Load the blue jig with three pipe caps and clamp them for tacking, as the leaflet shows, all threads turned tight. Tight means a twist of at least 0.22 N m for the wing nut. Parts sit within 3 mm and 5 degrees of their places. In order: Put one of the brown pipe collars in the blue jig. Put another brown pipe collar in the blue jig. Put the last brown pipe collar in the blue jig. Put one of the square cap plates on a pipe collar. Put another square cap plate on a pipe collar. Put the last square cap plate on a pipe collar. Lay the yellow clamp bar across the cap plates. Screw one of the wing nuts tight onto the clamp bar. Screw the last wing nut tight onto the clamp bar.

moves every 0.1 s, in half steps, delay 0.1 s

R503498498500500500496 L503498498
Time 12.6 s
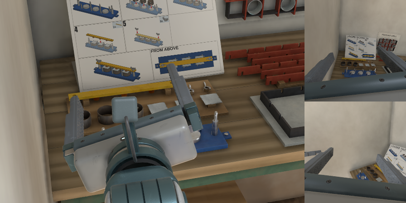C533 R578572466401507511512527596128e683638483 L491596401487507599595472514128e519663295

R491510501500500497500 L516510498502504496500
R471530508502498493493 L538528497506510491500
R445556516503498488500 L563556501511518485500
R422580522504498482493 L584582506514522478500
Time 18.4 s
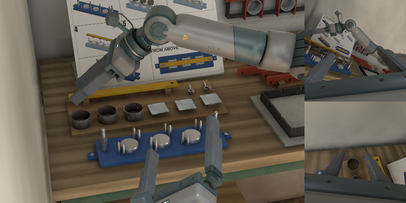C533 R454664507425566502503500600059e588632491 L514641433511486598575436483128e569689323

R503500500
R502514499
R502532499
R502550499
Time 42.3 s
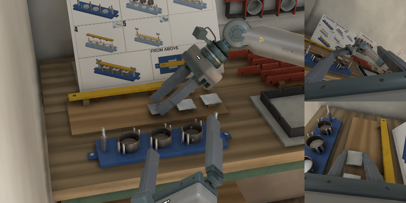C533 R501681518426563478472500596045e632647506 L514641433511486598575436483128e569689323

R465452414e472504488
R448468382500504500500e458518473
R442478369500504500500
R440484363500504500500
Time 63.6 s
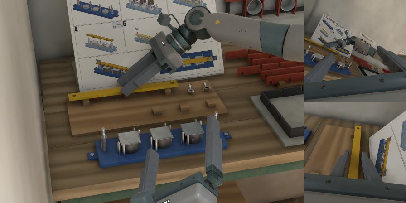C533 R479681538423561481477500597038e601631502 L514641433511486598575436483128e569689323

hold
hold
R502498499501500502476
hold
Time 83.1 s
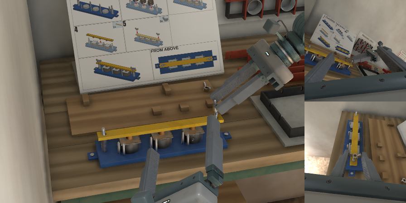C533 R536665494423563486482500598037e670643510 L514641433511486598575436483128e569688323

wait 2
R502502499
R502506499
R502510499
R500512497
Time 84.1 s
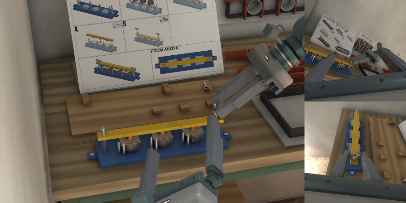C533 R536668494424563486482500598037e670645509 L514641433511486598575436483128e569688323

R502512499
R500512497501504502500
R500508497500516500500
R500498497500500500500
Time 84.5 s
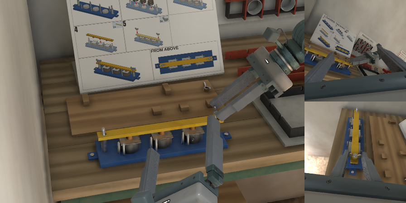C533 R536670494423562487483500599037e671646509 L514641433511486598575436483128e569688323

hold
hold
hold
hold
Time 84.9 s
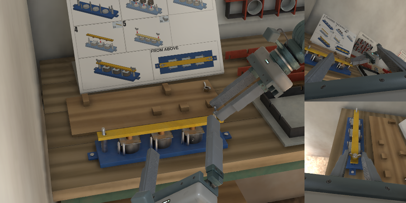C533 R536670494423563487483500598037e671646509 L514641433511486598575436483128e569688323

hold
R500498497500500500510
R500498497500500500508
hold
hold
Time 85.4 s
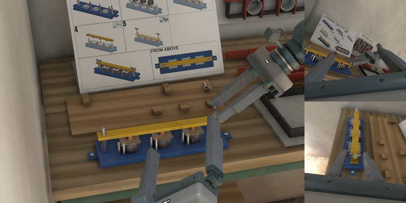C533 R536670494423563487483500598045e671646509 L514641433511486598575436483128e569688323

R499498498
R472498496
R440498489500498500490
R436498467
R450498445
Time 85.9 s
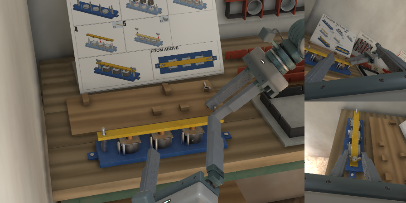C533 R532670493423563486482500598038e668646509 L514641433511486598575436483128e569688323

R480498455500496500500
R508500487500492500500
R536496523500488500500
R557498538500486500500
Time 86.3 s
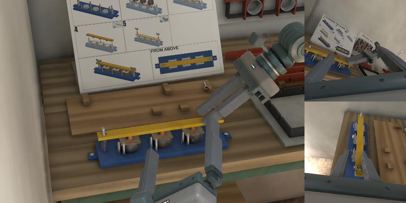C533 R528670488424563485480500598035e661648508 L514641433511486598575436483128e569688323

R567496528498486501500
R574500513500486500500
R569502492500486500500
R553500471500486500500
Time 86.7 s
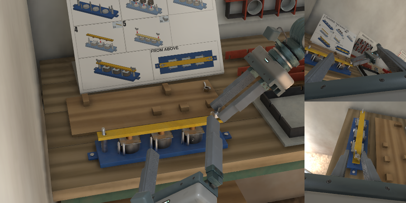C533 R538670493425563479473500596035e671644510 L514641433511486598575436483128e569688323

R526498454500486500500
R500498446500486500500
R472500444500484500500
R450500452500484500500
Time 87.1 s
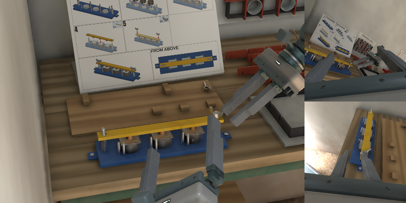C533 R543670487427563473466500594036e676642510 L514641433511486598575436483128e569688323

R437500471500484500500
R435502488499484498500
R448500513500484500500
R468496534500484500500
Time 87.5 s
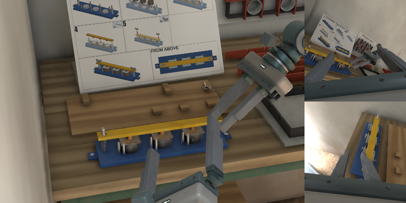C533 R534670483429563467458500591035e666644510 L514641433511486598575436483128e569688323

R494498546500486500500
R518496556500486500500
R543500553500486500500
R562502544502486499500
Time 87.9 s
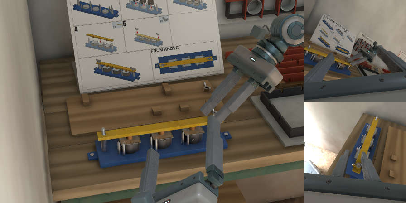C533 R532670489432562461450500587035e661642512 L514641433511486598575436483128e569688323

R570504525502486499500
R570502504502486499500
R551498475500486500500
R530498456500486500500
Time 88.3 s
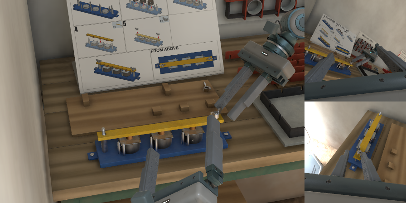C533 R542670493435563457444500583036e668639513 L514641433511486598575436483128e569688323

R503500443500484500500
R478502439500484500500
R457500447500484500500e438506503
R443500460499484498500
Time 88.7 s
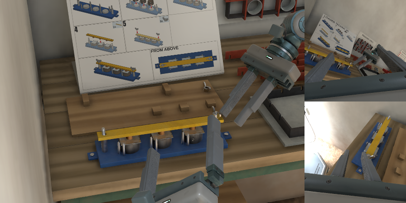C533 R543670486438562452438499579036e669640513 L514641433511486598575436483128e569688323

R441502481499484498500
R449498508500486500500
R468498531500486500500
R489498550501486502500
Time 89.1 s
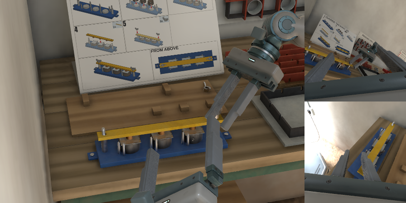C533 R535670483443563447432500573034e658640513 L514641433511486598575436483128e569688323

R514498559501486502500
R535500561500486500500
R552502551502486499500
R564504537502486499500
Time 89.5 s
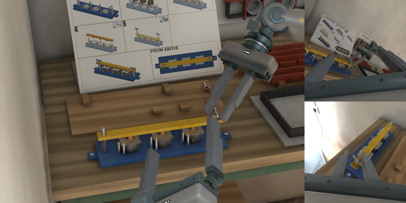C533 R536670491447562442426500567035e654638514 L514641433511486598575436483128e569688323

R561500510502486499500
R553498481500486500500
R531498458500486500500
R511498440500484500500
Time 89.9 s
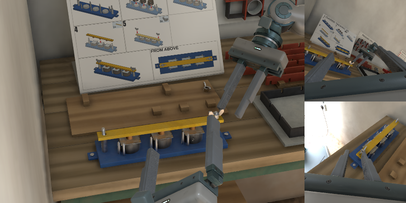C533 R545670493452563439421500562036e659637515 L514641433511486598575436483128e569688323

R486500436500484500500
R465502439500484497500
R453502453499484498500
R445498476500486500500
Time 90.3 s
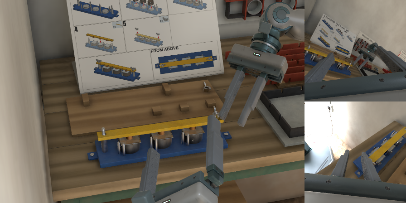C533 R543671484457563435417500555035e657638515 L514641433511486598575436483128e569688323

R453496507500486500500
R465498530500486500500
R483498552500486500500
R503500565501486502500
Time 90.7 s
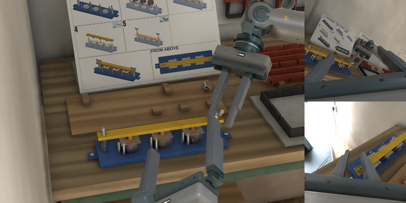C533 R537670485463562431412500548034e646637514 L514641433511486598575436483128e569688323

R525502568501486502500
R543502563503486500500
R555502542502486499500
R557498513500486500500
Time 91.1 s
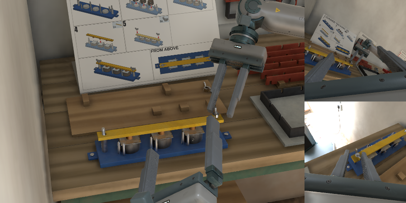C533 R540671495468562429409500541035e642634516 L514641433511486598575436483128e569688323

R547498483500486500500
R535498460500486500500
R520500456500488500500
hold
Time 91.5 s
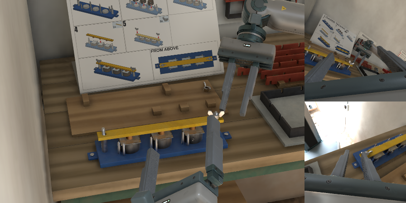C533 R546671493473562427406499535036e645634516 L514641433511486598575436483128e569688323

hold
hold
hold
R496500474500494497500
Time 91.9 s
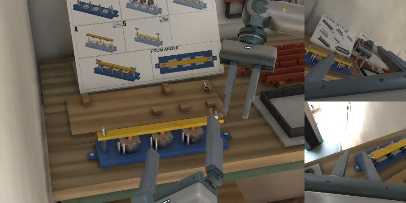C533 R547671491474562426406499533036e646634516 L514641433511486598575436483128e569688323

R487502452500490497500
R473502446500486497500
R460500455500484500500
R454496484500484500500
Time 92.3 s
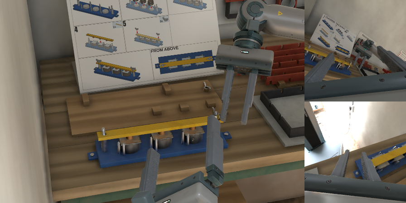C533 R545671485478563425404500528035e643635515 L514641433511486598575436483128e569688323

R456498507500484500500
R467498536500486500500
R478498551501488502500
R488498548501492502500
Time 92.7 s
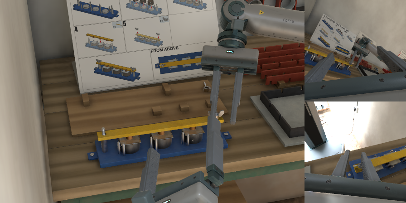C533 R539671486485562423402500520034e632633514 L514641433511486598575436483128e569688323

R494502536
R492502526
R488504524503502500474
R491504514
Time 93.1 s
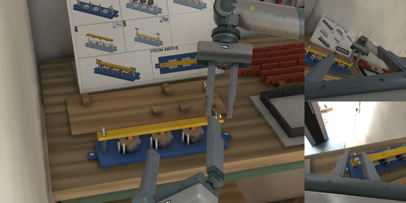C533 R538671491487562423401500517035e626631514 L514641433511486598575436483128e569688323

hold
hold
hold
R502496499500514500500
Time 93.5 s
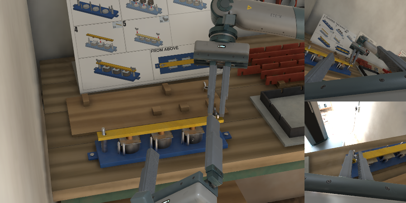C533 R536671493487563423401500517014e625630514 L514641433511486598575436483128e569688323

R502496499500526500500
R500496497500538500500
R500496497501542502500
R499498498501544502500
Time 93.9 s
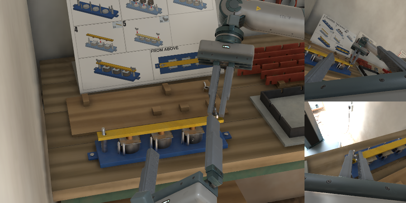C533 R536671493477563425404500529014e630632515 L514641433511486598575436483128e569688323

R499498498500544500500
R500498500500546500500
R500498500498546501500
R500498500498546501500
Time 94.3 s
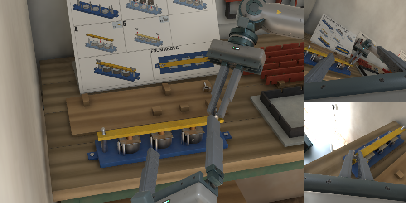C533 R536671493461563433413500550014e642635515 L514641433511486598575436483128e569688323

R500498500498544501500
R502498499500534500500
hold
hold
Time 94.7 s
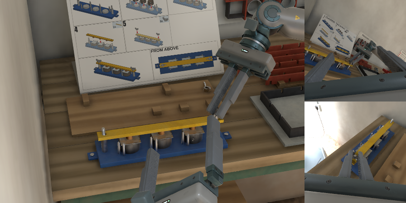C533 R536671493448563442425500566015e653638515 L514641433511486598575436483128e569688323

hold
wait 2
R502498499500500500500
hold
hold
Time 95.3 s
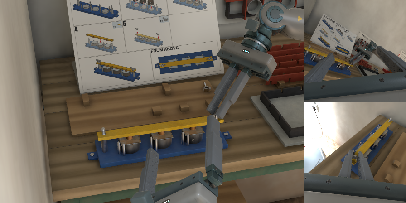C533 R536671493447563443426500568015e654638515 L514641433511486598575436483128e569688323

hold
R502498499500500500500
hold
hold
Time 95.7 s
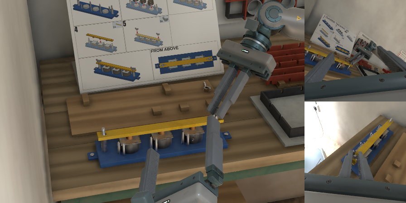C533 R536671493448563442426500567015e653638515 L514641433511486598575436483128e569688323

hold
R502498499501502502519
hold
hold
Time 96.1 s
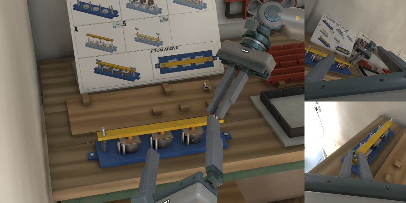C533 R536671493449563441425501566016e653638515 L514641433511486598575436483128e569688323

hold
R500492500500502500500
R500472503502508499500
R500454517503510498504
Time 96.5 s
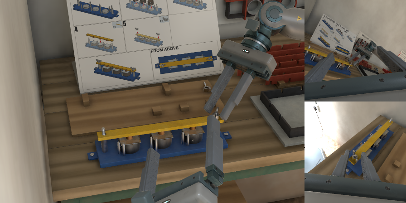C533 R536671493448563442426500567034e654638515 L514641433511486598575436483128e569688323

R498452556507518490500
R496466597513524483504
R494482628516528478500
R493494644518532474503
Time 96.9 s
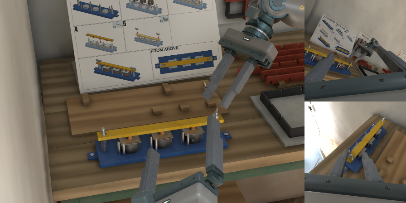C533 R535665500446566448431501573042e654633517 L514641433511486598575436483128e569688323

R494496648518532474500
R495500650520532473504
R497502648520532473500
R497508638520530476500
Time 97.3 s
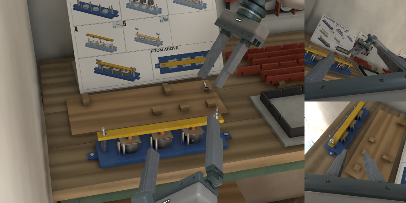C533 R534665522449578463444502583049e649624521 L514641433511486598575436483128e569688323

R498524610516526481500
R499542577512518486500
R501554542
R500556520
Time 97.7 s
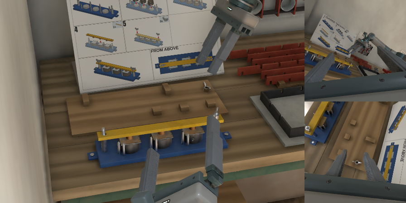C533 R534668541454586477457501590049e643618523 L514641433511486598575436483128e569688323

R502540506
hold
hold
hold
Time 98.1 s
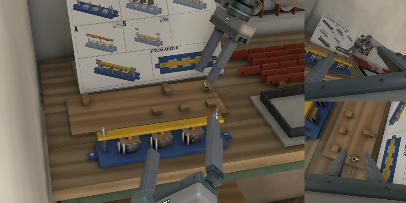C533 R534675544455587479458500591049e642620522 L514641433511486598575436483128e569688323

R500498497
R500498497500502500500
hold
hold
hold
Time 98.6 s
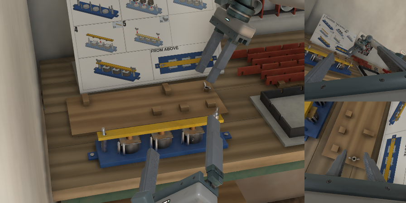C533 R534675544455587480459500591049e642620522 L514641433511486598575436483128e569688323

R499514498
R499528498
R499542498
R500544497
R500538497
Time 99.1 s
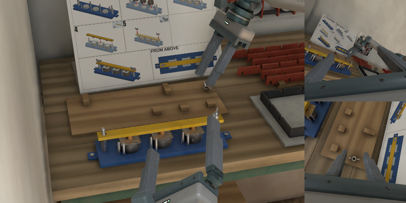C533 R534679544455587480459500591049e641622521 L514641433511486598575436483128e569688323

R500528497
R500516497
hold
hold
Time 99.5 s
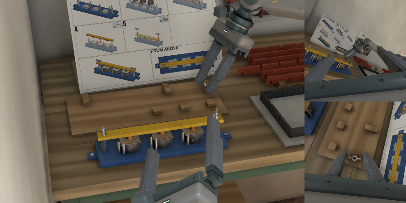C533 R534684544455587480459500591049e641624520 L514641433511486598575436483128e569688323

hold
R502498499500500500482
hold
hold
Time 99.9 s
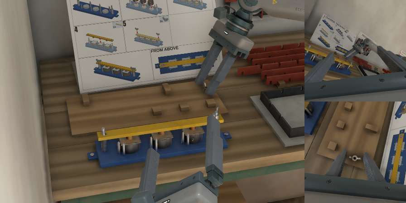C533 R534685544455587480459500591044e641625520 L514641433511486598575436483128e569688323

hold
R499484498
R498460497500502500491
R483438480501506502500
R458430456500516500500
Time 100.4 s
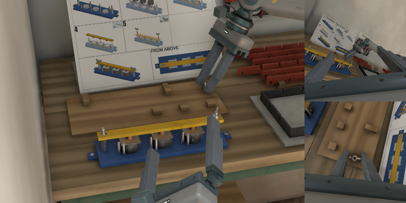C533 R534683544455587480459500591037e641624520 L514641433511486598575436483128e569688323

R434438429500524500500
R414456412500532500500
R404470402500536500500
R401476399501538502500
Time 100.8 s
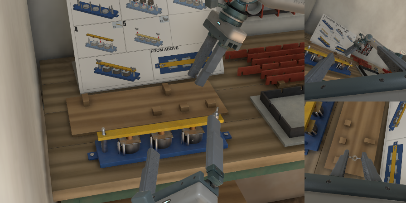C533 R526674536453587485469500595037e638621521 L514641433511486598575436483128e569688323

R400478397500538503500
R403478397500538503500
R403480397498538501500
R403480397500540500500
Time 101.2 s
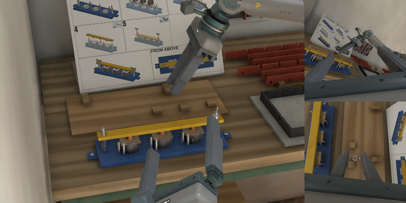C533 R510671521451587495489500599037e628622518 L514641433511486598575436483128e569688323

R403480397500540500500
R403480397501540502500
R403478397501540502500
R403478397501538502500
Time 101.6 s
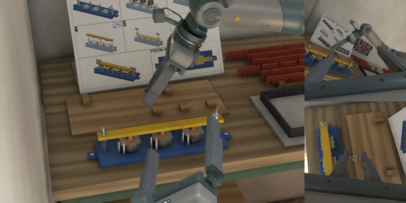C533 R495668505451587505510500599037e611622512 L514641433511486598575436483128e569688323

R404478399501538502500
R404480399500538500500
R417488410500534500500
R434500427500528500500
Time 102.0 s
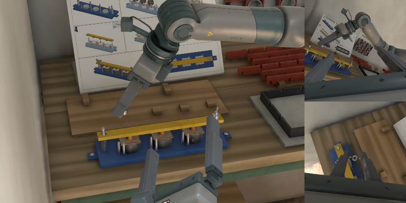C533 R479665490453587515530500595037e592621501 L514641433511486598575436483128e569688323

R459506453501518502500
R480506475
hold
hold
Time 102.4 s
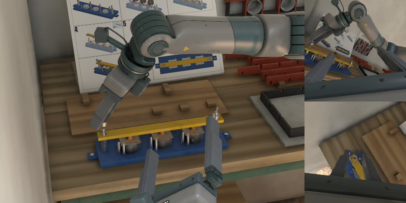C533 R470666480455587521542500591037e581620491 L513641433511486598575436483128e569688323

hold
hold
R503500498
R504504499
R504508499
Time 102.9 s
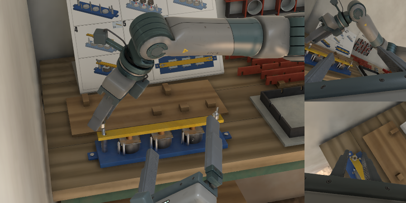C533 R470666480455587521542500591037e581620490 L514641433511486598575436483128e569688323

R504510499500502500500
R502512499
R502512499
R503498500
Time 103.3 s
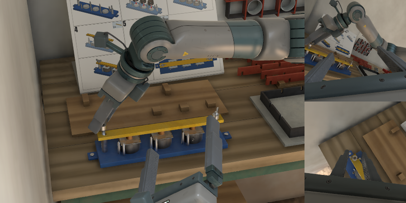C533 R470668480455587521543500590037e581621490 L514641433511486598575436483128e569688323

hold
hold
hold
hold
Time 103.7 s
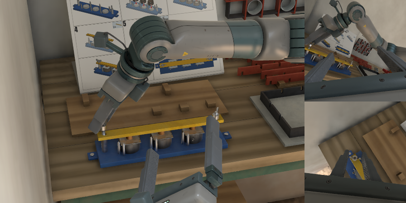C533 R470668480455587521543500590037e581621490 L514641433511486598575436483128e569688323

R502496499
hold
R502496499500510500500
R503496500500524500500
R504498502500540500500
R507498502500548500500
